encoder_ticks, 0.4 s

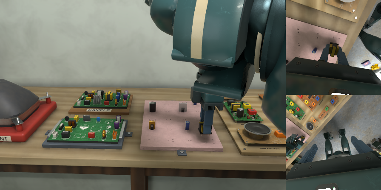R joints 131 20 -93 96 -50 97 -102, 352 -27 372, 0 0 -100, 0 -100 0, 110. L joints -39 125 9 132 87 -46 2, 310 307 46, 0 0 -100, -83 -56 0, 26. Torso joints 332. Base. Camera -282 120 372, 78 52 -36, 55 -83 0
3541,2271,994,3142,1478,3149,889,110,1599,3466,2148,3554,3040,1520,2075,26,332,0,0,2048

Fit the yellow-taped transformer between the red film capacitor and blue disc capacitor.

3541,2271,994,3142,1478,3149,889,110,1955,3427,1771,3561,3114,1529,2060,23,332,0,0,2048
